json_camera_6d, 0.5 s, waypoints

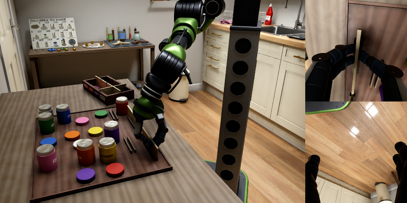R 162 -129 1675, 8 85 52, -93 -12 34, 126, tips 0 -75 146, 12 74 147, -12 74 147. L 0 122 820, 11 90 42, -93 24 -27, 1, tips 0 11 145, 12 -7 147, -12 -7 147. Base. Camera 1308, 0 -92 -39
{"right": {"position": [0.162, -0.129, 1.675], "rotation": [-0.351, 0.507, -0.787, -0.933, -0.121, 0.339], "gripper": 0.126, "thumb": [0.000, -0.075, 0.146], "index": [0.012, 0.074, 0.147], "middle": [-0.012, 0.074, 0.147]}, "left": {"position": [0.000, 0.122, 0.820], "rotation": [0.346, 0.363, -0.865, -0.932, 0.242, -0.271], "gripper": 0.001, "thumb": [0.000, 0.011, 0.145], "index": [0.012, -0.007, 0.147], "middle": [-0.012, -0.007, 0.147]}, "base": [0.000, 0.000, 0.000]}

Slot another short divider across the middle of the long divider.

{"right": {"position": [0.162, -0.129, 1.675], "rotation": [-0.351, 0.507, -0.787, -0.933, -0.121, 0.339], "gripper": 0.126, "thumb": [0.000, -0.075, 0.146], "index": [0.012, 0.074, 0.147], "middle": [-0.012, 0.074, 0.147]}, "left": {"position": [-0.002, 0.075, 0.801], "rotation": [0.338, 0.364, -0.868, -0.935, 0.240, -0.263], "gripper": 0.000, "thumb": [0.000, -0.024, 0.122], "index": [0.012, 0.022, 0.129], "middle": [-0.012, 0.021, 0.129]}, "base": [0.000, 0.000, 0.000]}
